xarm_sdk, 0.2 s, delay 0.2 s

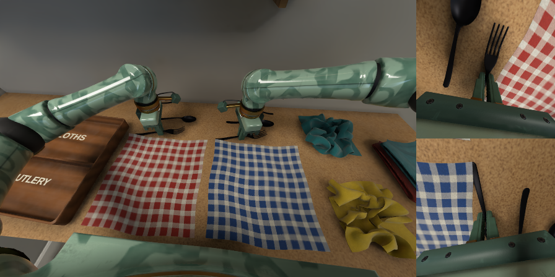R 509 -85 834, 0 2 -100, 97 23 0, 6. L 501 222 834, 0 0 -100, -98 -21 0, 6. Base. Head 6 54. Camera 188 7 1251, 58 6 -81, 10 -100 0
right.set_servo_cartesian([508.9, -85.3, 834.1, 180.0, -1.1, 103.1])
right.set_gripper_position(48)
left.set_servo_cartesian([500.5, 221.8, 834.2, 180.0, 0.2, -78.0])
left.set_gripper_position(47)
base.move(0.0, 0.0, 0.0)
head.move(5.7, 54.5)

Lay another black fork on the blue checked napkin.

right.set_servo_cartesian([517.5, -88.0, 838.1, 179.6, -0.6, 100.9])
right.set_gripper_position(31)
left.set_servo_cartesian([509.4, 220.2, 838.3, 180.4, -0.4, -80.3])
left.set_gripper_position(31)
